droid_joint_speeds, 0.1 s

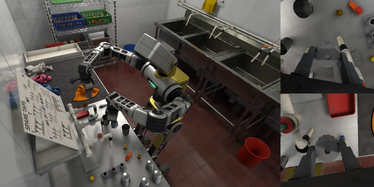R joints 103 53 -98 99 -82 91 -138, 454 -255 241, 0 0 -100, 6 -100 0, 43. L joints 113 22 -109 104 -71 76 41, 398 48 232, 0 0 -100, 58 82 0, 44. Torso joints 428. Base. Camera 643 662 1095, -41 -61 -68, -86 51 7

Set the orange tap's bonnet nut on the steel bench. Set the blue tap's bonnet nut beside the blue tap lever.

[-0.25, 0.31, -0.11, 0.26, -0.21, -0.25, 0.34, 0.70, -0.36, 0.04, 0.05, 0.27, -0.46, -0.15, -1.75, 0.69, 0.000, 0.000, 0.000, 0.00]
